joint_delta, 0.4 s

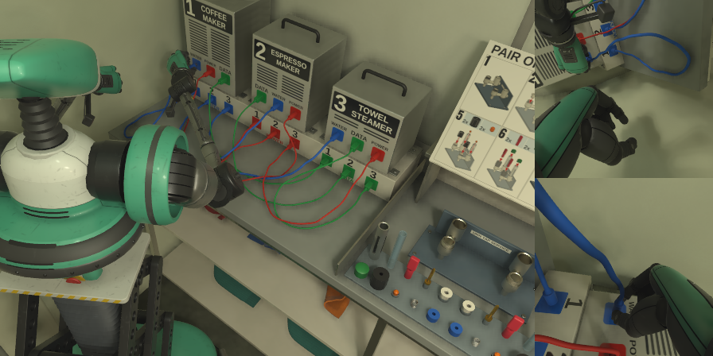R joints 41 16 -32 86 -3 -34 -30, 713 -110 146, 85 -36 -38, 47 84 27, 3, tips 17 35 124, 19 61 127, 7 45 63, -10 43 56, -22 42 51. L joints 35 13 -34 125 -4 -97 -47, 511 112 181, 61 61 -51, -56 79 27, 13, tips 15 -27 124, 16 -66 125, 7 -44 74, -10 -40 66, -21 -39 60. Torso joints 290. Base. Camera -602 -442 983, 71 3 -71, 9 -100 4

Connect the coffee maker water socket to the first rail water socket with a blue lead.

R498500501501492505500508t500493500i503507500m500499502r500499501l500499501 L500500500500500500500501t500500500i500500500m500500500r500500500l500500500 B500500500
